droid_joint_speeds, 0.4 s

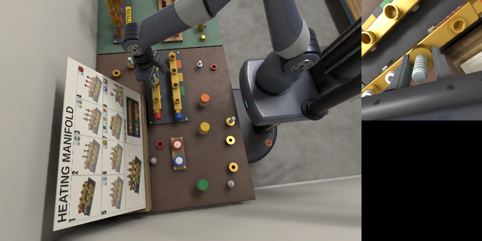R joints 4 48 75 3 66 -162, 546 -28 115, -14 5 -99, 40 92 -1, 34. Torso joints 519. Base. Camera 507 369 801, -6 -31 -95, -99 12 3

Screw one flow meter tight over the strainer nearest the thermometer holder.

[0.00, 0.03, 0.01, 0.00, -0.04, 0.00, 0.77, 0.000, 0.000, 0.000, 0.000]
